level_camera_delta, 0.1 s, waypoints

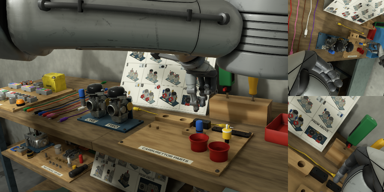R 139 272 758, 0 100 0, 61 0 79, 17, tips 15 27 134, 16 74 136, 6 47 79, -11 43 71. L -414 45 1092, 28 -18 -94, -47 -88 3, 22, tips 15 -31 134, 25 -69 136, 6 -70 135, -11 -70 131. Base. Camera 1204, -2 30 95, 100 8 0

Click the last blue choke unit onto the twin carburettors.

R500510500500500500499t500500500i499498500m501500499r500501500 L499500500501501500501t500500501i500500500r500499500 B500499501
